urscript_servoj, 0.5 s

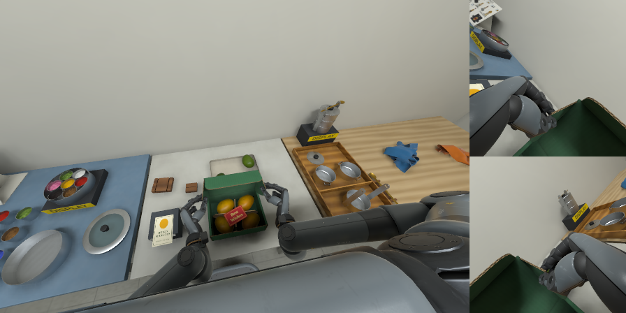R joints 21 70 -85 135 127 84 13, 402 -185 203, 81 53 -26, 55 -84 1, 0, tips 18 37 123, 24 53 125, 6 52 123, -14 43 57. L joints -16 37 -55 130 111 64 -16, 396 66 202, 82 -52 -26, -54 -84 0, 0, tips 17 -37 124, 24 -53 125, 6 -52 124, -14 -43 56. Torso joints 822. Base. Camera 126 -13 771, 62 -11 -78, -17 -98 0
servoj([0.3609, 1.2184, -1.4816, 2.3529, 2.2174, 1.4629, 0.2182]) # right
rq_move(255) # right
set_thumb([0.018, 0.037, 0.123]) # right
set_index([0.024, 0.053, 0.125]) # right
set_middle([0.006, 0.052, 0.123]) # right
set_ring([-0.014, 0.043, 0.057]) # right
servoj([-0.2717, 0.6409, -0.9554, 2.2610, 1.9358, 1.1196, -0.2762]) # left
rq_move(255) # left
set_thumb([0.017, -0.037, 0.124]) # left
set_index([0.024, -0.053, 0.125]) # left
set_middle([0.006, -0.052, 0.124]) # left
set_ring([-0.014, -0.043, 0.056]) # left
set_torso([0.822])
set_base([0.000, 0.000, 0.0000])

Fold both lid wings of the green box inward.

servoj([0.3059, 1.0759, -1.4762, 2.3104, 2.1917, 1.5979, 0.1514]) # right
rq_move(254) # right
set_thumb([0.018, 0.048, 0.120]) # right
set_index([0.023, 0.044, 0.122]) # right
set_middle([0.006, 0.051, 0.123]) # right
servoj([-0.3016, 0.5085, -1.0309, 2.1876, 1.8089, 1.2241, -0.2777]) # left
set_thumb([0.018, -0.050, 0.120]) # left
set_index([0.023, -0.045, 0.122]) # left
set_middle([0.006, -0.050, 0.123]) # left
set_ring([-0.013, -0.042, 0.056]) # left
set_base([0.000, 0.000, 0.0003])
